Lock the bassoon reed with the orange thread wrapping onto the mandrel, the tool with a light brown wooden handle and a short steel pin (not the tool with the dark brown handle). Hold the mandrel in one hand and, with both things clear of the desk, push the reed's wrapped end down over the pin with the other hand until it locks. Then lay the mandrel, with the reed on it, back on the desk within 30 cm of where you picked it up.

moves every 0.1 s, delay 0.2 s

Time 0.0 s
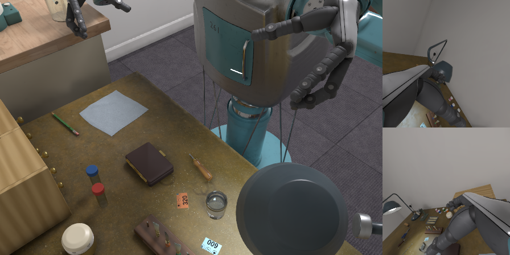C546 R452594423567536435429506430096t515488623i521606624m504606625e427623526 L530568343410535475467481592096t515512623i521394624m504394625e618592363

hold
Lm500502500
Li498500500m500519499
Li496500500m500544485
Li495500500m501556462
Lm502542456
Li498500500m502519468
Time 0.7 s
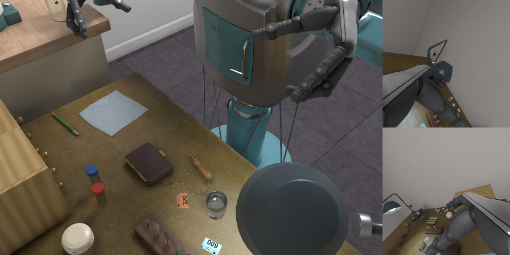C546 R452594423567536435429506430096t515488623i521606624m504606625e427623526 L530568343410535475467481592081t515512623i518394624m504438610e618592363

hold
Lm500502493
Li499501500m500500495
R501502499t500506501i500494501m500494500 L499502500500501499500t500494501i499506501
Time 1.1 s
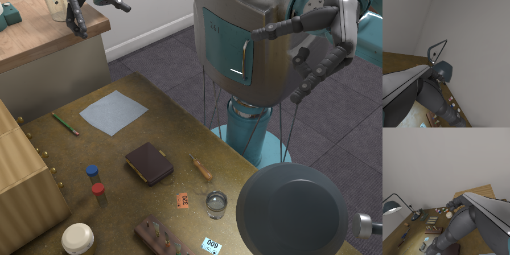C546 R452594423567536435429506430096t515488623i521606624m504606625e427623526 L530568343410536475466481592072t515512623i516395624m506457578e618592363

R503504498501500501500t500511501i500489501m500488500 L498505499499503499500t500489501i500511501
R507508495503501503500t500511501i500488501m500488500 L495512497498506497500t500488501i500514501
R511513491505501505500t500512500i500488500m500488500 L492519495496509495500t500487500i500513500
R515518489507501506500t500512500i500489500m500488500 L490524494495511494500t500488500i500513500
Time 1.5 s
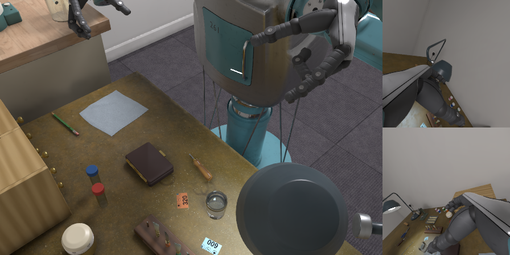C546 R454597421566540436428506430080t515499624i521594626m504595625e427624525 L528571342410538480472484595054t515501624i515408625m506456574e616597362

R518522487508502507500t500512500i500489500m500488500 L488527493494514493500t500487500i500512500
R519523487508502508500t500513500i500489500m500488500 L487529493494515492500t500487500i500513500
R519524486508502508500t500511500i500489500m500488500 L487530493494515491500t500488500i500512500
R520524486508502507500t500510500i500488500m500488500 L486531493494515491500t500490500i500512500
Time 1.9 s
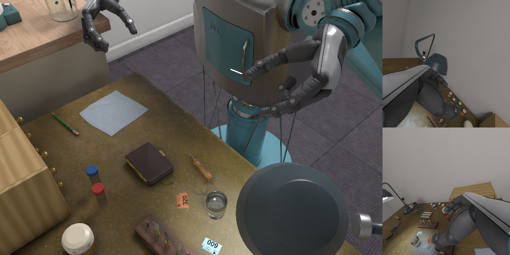C546 R461605417560552439426506433055t515512624i521581626m504582625e427624517 L524582340411546493488493599034t515488624i515422625m506456574e610615361

R497502499500500500500t500509500i500494500m500495500 L499497499501498501500t500491500i500505500
Rt500502500i500495500m500495500 Lt500492500i500505500
R499501500t500503500 Lt500499499i500505499m500500499
Rt500501500i500497500m500499500 L498501500t500499499i500506499m500500497
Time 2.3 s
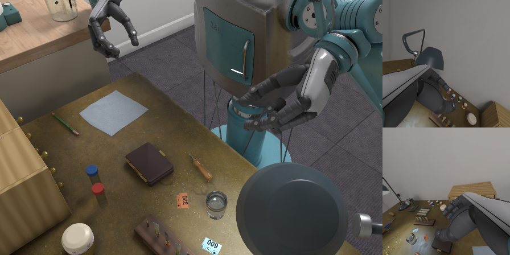C546 R462607416558554440426505433034t515522625i521571626m504571625e427624515 L523584340412548496492495600016t515475624i515432625m506456574e609617362

Rt500504499i500497499m500499499 Lt500499499
R498501500500500500500t500504499i500497499m500498499 Lt500498500m500500497
Re498495503 Lm500500497
Rm500499500e497492505
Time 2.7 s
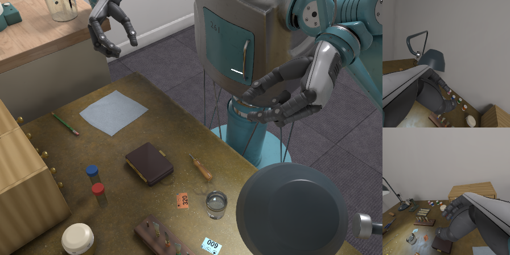C546 R462607416558554440426505433028t515525624i521567625m504569625e427624515 L523584340412548496492495600013t515474623i515437625m506457571e609617362

Re496490505 Lm500500498
Lt500499500
hold
hold
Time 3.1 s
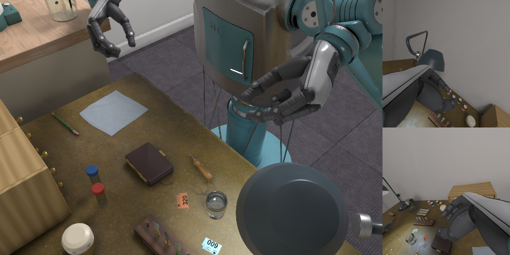C546 R461607416558554440426505433026t515526624i521567625m504568625e426621517 L523584340412548496492495600012t515474624i515438624m506456569e609617362

hold
R500499500t500498501i500503501m500501501 Lt500500501i500496501m500500506
R500495500e503501497 L501495501e499498500
R501486501e508498495 L501486501e498490501
R502478501e511492495 L502478501e499482502
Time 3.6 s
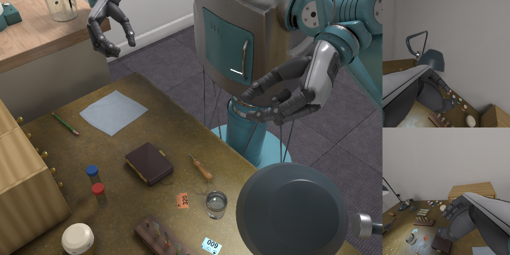C546 R461605416558554440426505433030t515525624i521569626m504569626e426621516 L523582340412548496492495600013t515473625i516434625m506457573e609617362

R501475501499500501500e511487496 L501474501e500477502
R500476500e510486496 L499476500500500500500e500476502
R499479499500500500500e510487496 L498479499e500480502
R499486499e511490498 L499485499e498487504
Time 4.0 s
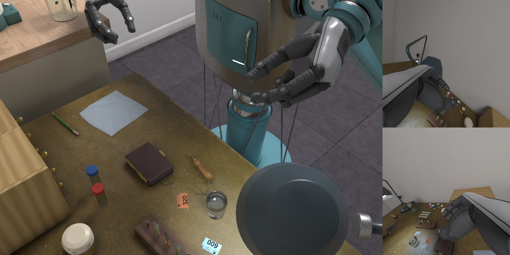C546 R462596416558554439426504433030t515524625i521569626m504569626e431616514 L523573340412548496492495600013t515473625i516434625m506457574e608607362

R499495499501500499500e509498498 L499494499e496496503
Re505503498 L499501499
R499501499
hold
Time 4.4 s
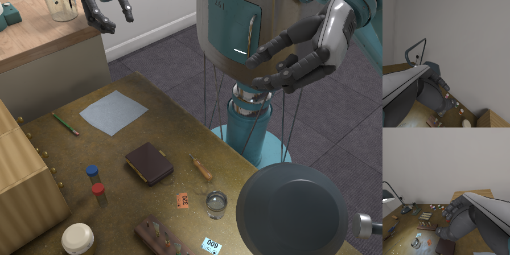C546 R461592416559554440426506433030t515524625i521569626m504569626e434614514 L523570340412548496492495600013t515473625i516434625m506457574e607604363

hold
R503500498501501501500 L500503500499502499500
R506501494503501503500 L498508500499504498500
R512502489505501505500 L498515500498506496500
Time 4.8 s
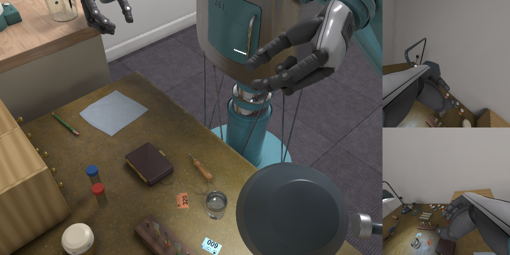C546 R462593415557556440425505434030t515524625i521569626m504569626e434614513 L523571340413548497494496600013t515473625i516434625m506457574e607605364

R517503484506502506500 L497521500496509495500
R522506480508502508500 L496527499495513493500
R524509479510502509500 L495531499494514492500
R524514481510502509500 L495533500494514492500
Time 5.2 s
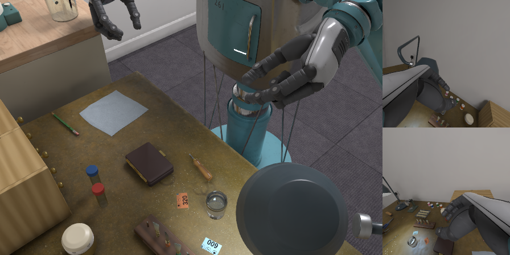C546 R468594409551565444424504436030t515524625i521569626m504569626e435610501 L521579340417555505507501600013t515473625i516434625m506457574e608612367

R522520483509502508500 L495533501494515492500
R520527486507502507500 L495532501494515492500
R518533488506502506500 L494532500494515492500
R517536490506501506500 L494533500494515492500
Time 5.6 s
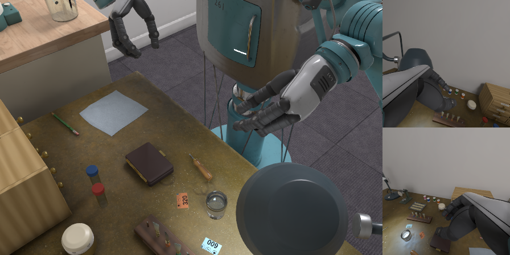C546 R479605402540579453421503439030t515524625i521569626m504569626e439607487 L519595341428567519532508595013t515473625i516434625m506457574e609619372

R516536490507501506500e511506486 L493534500494514492500
R516536489507501506500e512505485 L490534498494514492500
R516537489506502506500e514507485 L486535494494515492500
R517537490506502506500 L482537491494515492500
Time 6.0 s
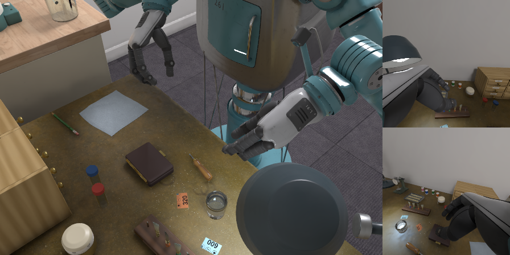C546 R484619398532586460420502440030t515524625i521569626m504569626e444610481 L517609341440575526550510586013t515473625i516434625m506457574e610621374

R517537490506501506500 L479538489494515492500
R517537490506501506500 L477538488494514492500
R516537490506502506500 L476539487494514492500
R517537490507502506500e519502483 L475539487493515492500
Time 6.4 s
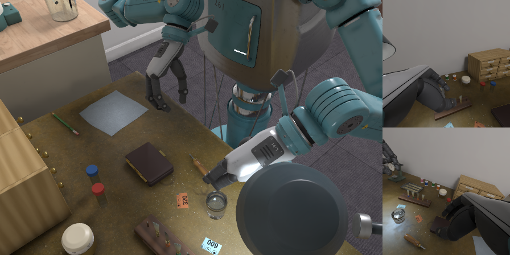C546 R491636394523591467418500442030t515524625i521569626m504569626e452614474 L509625336456584531569509572013t515473625i516434625m506456574e604620370

R517536489507501506500e517494481 L475539488493515492500
R517534489507501506500e520495480 L475537488493514492500
R517533489507502506500 L475533487494514492500
R516527489507502507500 L476526488494513493500
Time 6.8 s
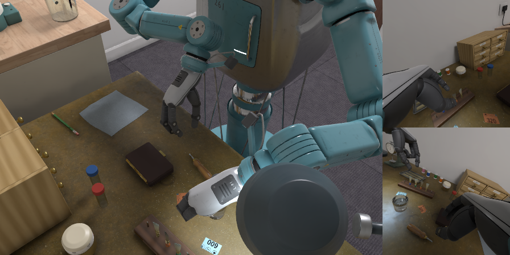C546 R498652390514596476417498444030t515524625i521569626m504569626e461614467 L499642331474592531584506554013t515473625i516434625m506456574e589621367

R514521490506501506500e529506486 L478519489495511494500
R510513493505501504500 L484511492496507496500
R506507496503501503500 L490505495497504497500
R503503498 L495501498
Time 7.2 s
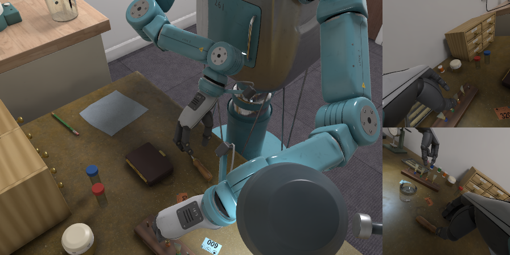C546 R504661386505599485416496446030t515524625i521569626m504569626e473616460 L490651326488595528592501539013t515473625i516434625m506456574e574619364

L498500499500501500500
R500501500
L500500500500500500500
hold
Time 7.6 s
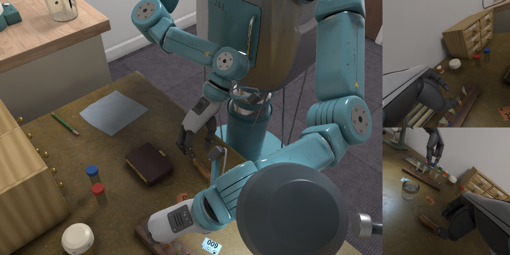C546 R505662385503599486416495446030t515524625i521569626m504569626e474616460 L489652325489596527593500537013t515473625i516434625m506456574e571618364

hold
R500503498t500502500i500498500m500499500
R501507495501500500500
R503512492t500501500
R504517490
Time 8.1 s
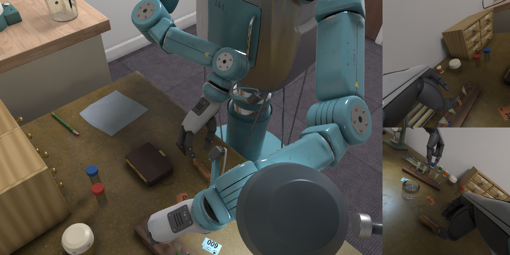C546 R505663385503599486416495446029t515525625i521569626m504569626e475616459 L489652325489596527593500537013t515473625i516434625m506456574e571618364

R503520491
R502520493e515511502
R501516496e512511504
R501511499500500500500
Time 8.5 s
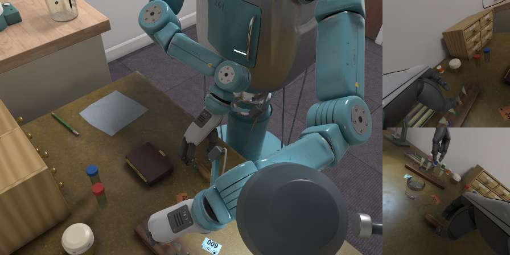C546 R506671381503599487416496446027t515526625i521567626m504568626e481619459 L489652325489596527593500537013t515473625i516434625m506456574e571618364

R500506500
R500504500
hold
Rm500499500
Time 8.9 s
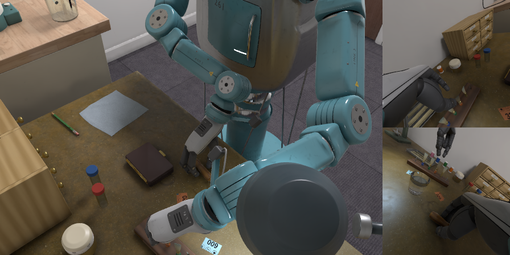C546 R506675380503599487416496446027t515526624i521567626m504568626e483621460 L489652325489596527593500537013t515473625i516434625m506456574e571618364

Rt500503500i500496500m500496500
Rt500505500i500494500m500494500
Ri500494500
Rt500506500i500494500m500494500
Rt500505500i500494500m500495500
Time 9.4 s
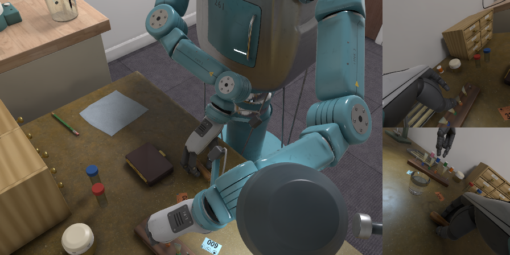C546 R507675380503599487416496446021t515528625i521563626m504564626e483621460 L489652325489596527593500537013t515473625i516434625m506456574e571618364

Rt500505500i500494500m500495500
Rt500501500i500498500m500495500
Ri500499499m500497500
Rt501508498i500493498m500498499
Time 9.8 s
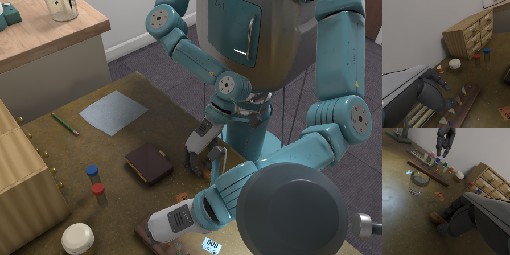C546 R506675380503599487416496446013t515531625i521559627m504559626e483621460 L489652325489596527593500537013t515473625i516434625m506456574e571618364

Rt501514496i499490497m500498498
Rt502519494i499488496m500496498
hold
Rt502517495i499488496
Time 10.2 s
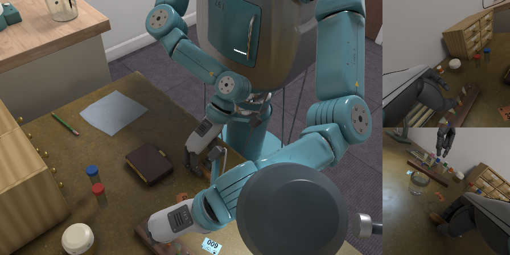C546 R507675380503599487416496446012t515531625i521558626m504558625e483621460 L489652325489596527593500537013t515473625i516434625m506456574e571618364

hold
hold
R499500501 L500502500t500497499i500501499
R499498501 L499504501t500493499i500505499m500500499
R497492502501499502500 L498507503t500498500i500501500m499500500
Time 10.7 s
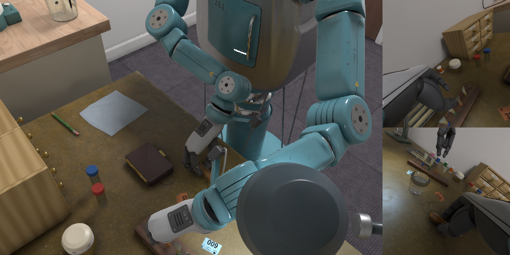C546 R506675380503599487416496446011t515532625i521558626m504558625e483621460 L489652325489596527593500537013t515473625i516434625m506456574e571618364

R495486503502498504500 L498510504t500496499i500503499m500500499
R492481506503496506500 L498513504t500501500i500499500m500500501
R487478508505494509500 L498515504t500499500i500501500
R483476511507492511500 L499516503t500496499i500504500m500500498
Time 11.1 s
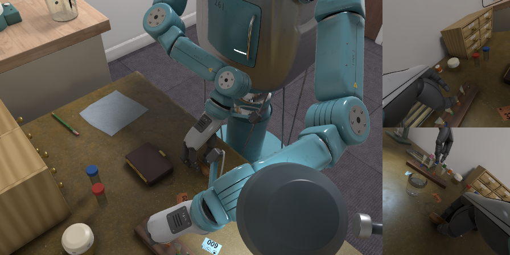C546 R504670382498599490418493443011t515532625i521558626m504558625e480619459 L488656327489596527593500537007t516468624i516437624m506457574e571620365

R482475512508491513500 L499516501t500493498i500506498m500500497
R480476514508491514500e480482498 L499516500t499502501i499499501m500500501
R480479514508491514500 L500516500i499497501m500500502
R478483515508491514500 L500513500
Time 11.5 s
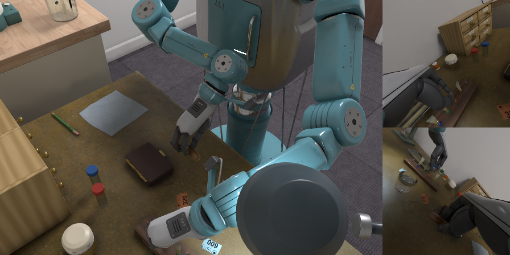C546 R496659387480598498428485432011t515532625i521558626m504558625e472613459 L488663328489596527593500537001t515465623i516440624m506457572e570622367

R477487516509490514500e482495507 L500509500t500502500
R476489517509490514500e483500511 L500506500
R476491517508491514500e484504513 L500504500t500495500i500502500
R476491517508491514500e484506514 Li500504500
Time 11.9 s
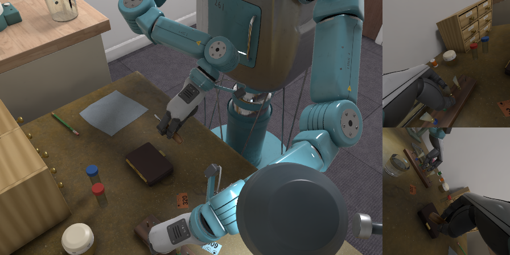C546 R485652395460591506443480420011t515532625i521558626m504558625e464610461 L488667327489596527593500537008t515469624i515437625m506457574e570623368

R475492517508491514500e484508516 Lt500495500i500504500
R475492517508490514500e484507518 Lt500495500i500505500
R476492518509490514500e483505518 Lt500495500i500505500
R476492518509490515500e481498516 Lt500495500i500505500
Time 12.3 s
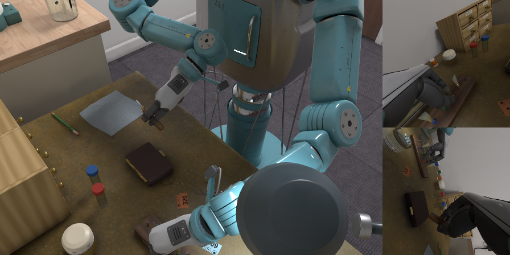C546 R472648403439578508462480410011t515532625i521558626m504558625e457612468 L488668327489596527593500537000t515463625i516442626m506457574e570623368

R475493518508491515500e479490515 Lt500499500i500505500
R475492518508491514500 Lt500497499i500502499
R475492518508490514500 Lt501493497i501506497m500500498
R475493518508490514500 Lt501489496i501508496m500500497
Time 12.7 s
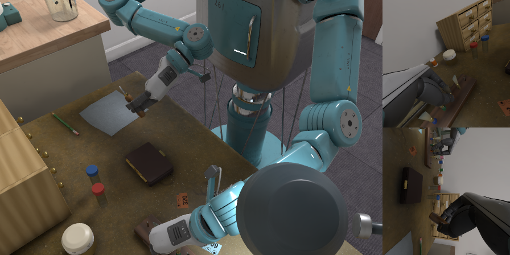C546 R462644410424564507478484404011t515532625i521558626m504558625e448609475 L488668327489596527593500537000t515463625i516444626m506457574e570623368

R475493518508491514500 Lm500500497
R477493516508492513500 Lt501493498i501506498m500500497
R481494514507493511500e485483514 Lt501496499i500504499m500500497
R487496510505496507500 Li500503499m500500497
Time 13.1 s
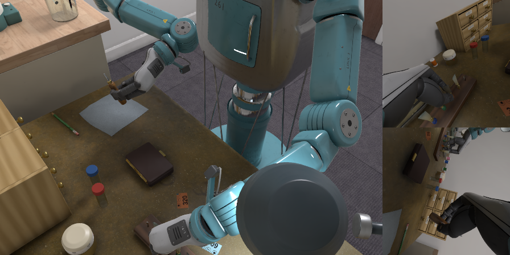C546 R451640417411546502494492400011t515532625i521558626m504558625e439602483 L488668328489596527593500537000t514461624i516445625m506456571e570623368

R492497506503498504500 Lm500500497
R496499502501499502500
hold
R499500500
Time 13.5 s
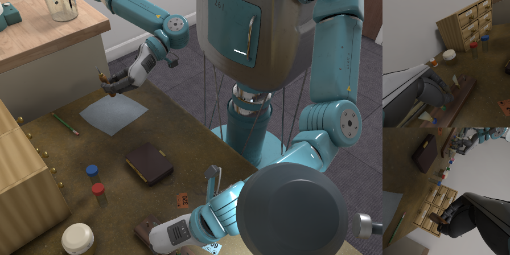C546 R447639420408539499499497400011t515532625i521558626m504558625e436599486 L488668328489596527593500537000t514461624i516444625m507456567e570623368

hold
hold
hold
R500500500500499500500 L500498500
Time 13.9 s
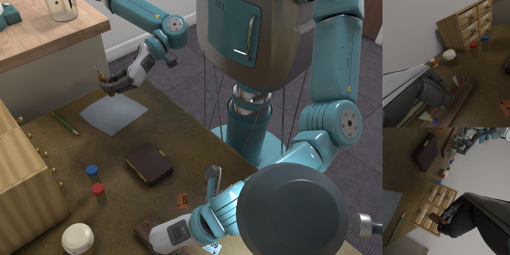C546 R446639420408539499499497400011t515532625i521558626m504558625e436599487 L488668327489596527593500537000t514461624i516444625m507456567e570623368

L500495500
R500500500 L500491500
L500488501
L499483502
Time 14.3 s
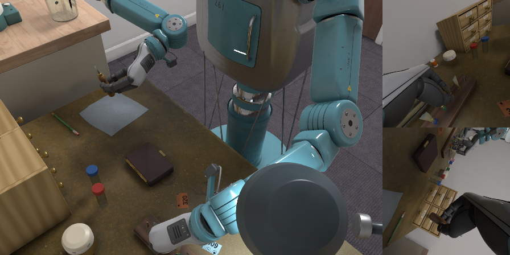C546 R446639420408539499500497400011t515532625i521558626m504558625e435598487 L488665328489596527593500537000t514461624i516444625m507456567e570623368

L498478504500501500500
L496473507500502499500
L493470512
L490470518501503499500
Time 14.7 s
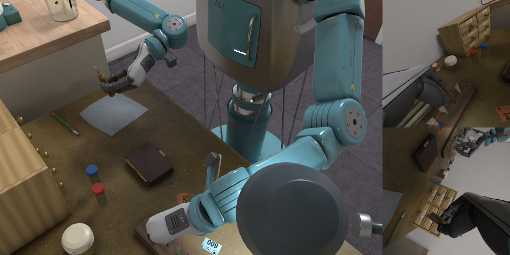C546 R446639420408539499500497400011t515532625i521558626m504558625e435599487 L487657329490596527593500535000t514461624i516444625m507456567e571621366

L487472524501504498500
L482475531501506497500t502495499i501505499
L479478537501507496500t502496499i501504499
L477480541502507496500t502495499i501505499
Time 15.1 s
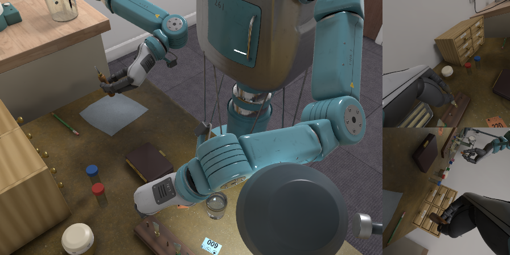C546 R446639420408539499500497400011t515532625i521558626m504558625e436599487 L480643341496596529596496529000t515461624i516444625m507456567e567618365

L476480542502507496500t502494498i501506498
L476481543501507496500t501493498i501507498m500499499
L476481543501507497500t501492497i501508497m500499498
L476481543502508497500t501494498i501507498
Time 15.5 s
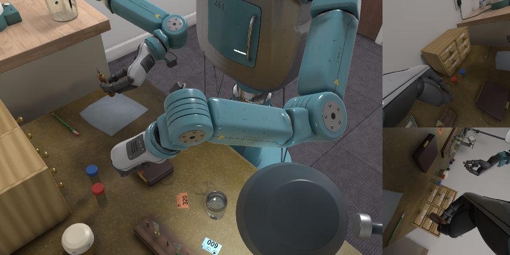C546 R446639420408539499500497400011t515532625i521558626m504558625e436599487 L470635360504595530598490519000t516461624i516444626m507456567e556615366

L475480543502508496500t501493497i501507497m500500498
L475481543501507496500t501495499i501504499
L476481543501507496500t500496499i500503499m500500501
L476481543502507497500t501496499m500501502
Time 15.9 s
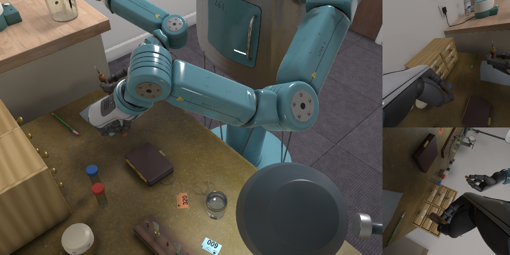C546 R446639420408539499500497400011t515532625i521558626m504558625e436599487 L461627376512594531598484509000t515461624i516445625m507455565e542611370

L476481543502507497500m500501503e470476513
L476481543501507496500e470473515
L476481542501507496500e468475521
L477484542501507497500e470478525
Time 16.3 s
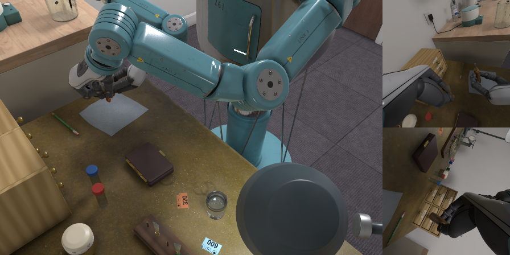C546 R446639420408539499500497400011t515532625i521558626m504558625e436598487 L450619394521593531598479498000t516461624i516444626m507456567e528601377

L479487539501506498500e474478524
L483492535501505498500e481478518
L487499529501504498500t500497499e487481513
L490505521e493487508
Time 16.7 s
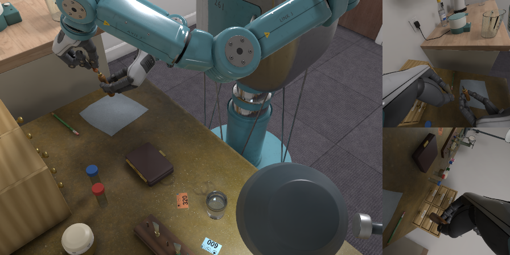C546 R447639420408539499500497400011t515532625i521558626m504558625e436599487 L441614413529591530596474487000t516461624i516444626m507456568e517591387

L494508516501501500500e496494504
L497507511501501500500e498497502
L498504506e499497500
L499502502e500497499
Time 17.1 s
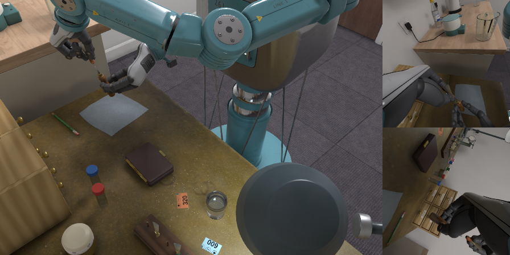C546 R446639420408539499500497400011t515532625i521558626m504558625e436599487 L438616419531590530595473485000t515461624i516444626m507456568e514587389

Le500498498
L500500500
hold
hold
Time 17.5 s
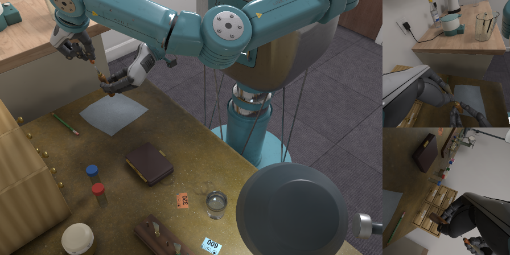C546 R446639420408539499500497400011t515532625i521558626m504558625e436599487 L438617420530590531595473485000t515461624i516444626m507456568e515586389

hold
L501501499500500501500
L502502498501500503500e506502491
L502502497502500503500e508501489
L502502497502499503500e507502490
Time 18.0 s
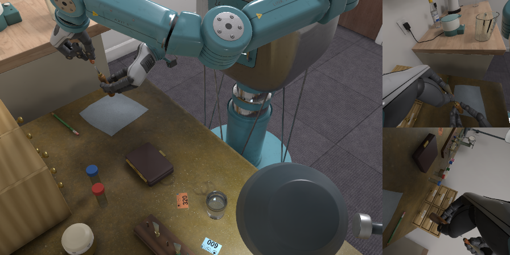C546 R446639420408539499500497400011t515532625i521558626m504558625e436598487 L438617419528591531596475485000t515461624i516444626m507456568e516587387

L501502499
hold
hold
hold
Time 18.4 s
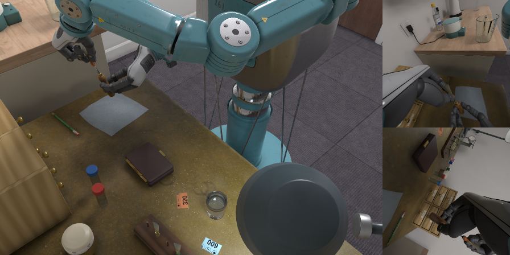C546 R446639420408539499500497400011t515532625i521558626m504558625e436598487 L439618419526591533596478486000t515461624i516444626m507456568e518588384

Rt501516495i500487495 L500501500
hold
L501503500
L501505500
L501505500
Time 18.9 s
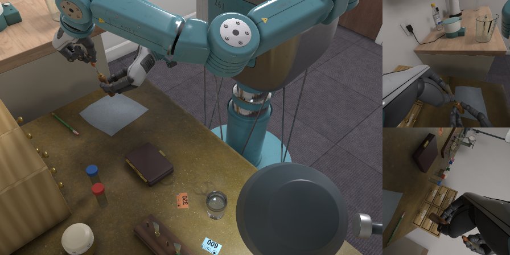C546 R446639420408539499500497400011t514532625i522557626m504558625e436598487 L439618419526591533596478485000t515461624i516444626m507456568e518588384

L502506500
L502506500t500497499i500502499
L501505500t500496499i500503499
L501504500t499497501i500502501m500500507
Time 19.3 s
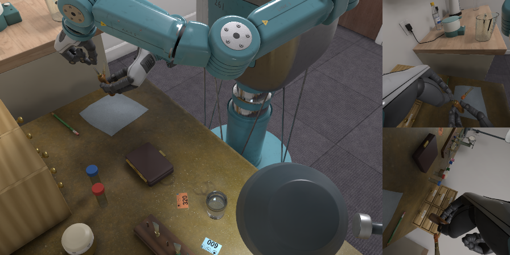C546 R446639420408539499500497400011t514532625i522557626m504558626e436598487 L440620419526591533596478485000t516459624i516446625m507456568e519590384

Lt500498501
Lt500501500
Rt503516495 Lt501495498i501506498m500500501
L499498500t500497499i500503499
